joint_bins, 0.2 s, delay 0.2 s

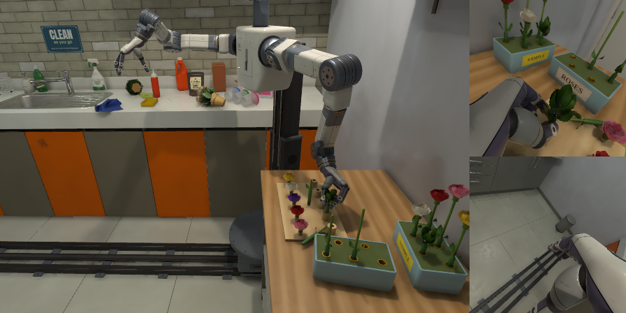R joints 91 30 -70 95 -120 93 -121, 617 -96 440, 0 0 -100, 100 0 0, 96, tips 15 -12 123, 21 106 124, 4 106 125, -13 107 122, -28 104 102. L joints -29 91 -69 110 -18 -80 -115, 114 647 71, 67 38 -64, 49 -87 0, 0, tips 15 -35 124, 16 -56 125, 7 -44 69, -10 -41 61, -21 -40 56. Torso joints 866. Camera 708 1282 670, -33 -83 -45, -92 38 -2

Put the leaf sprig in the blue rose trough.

128 128 128 128 128 128 128 255 128 128 128 128 128 128 128 128 128 128 128 128 128 128 128 128 129 128 129 128 128 129 0 128 128 128 128 128 128 128 128 127 128 127 128 128 128 127 128
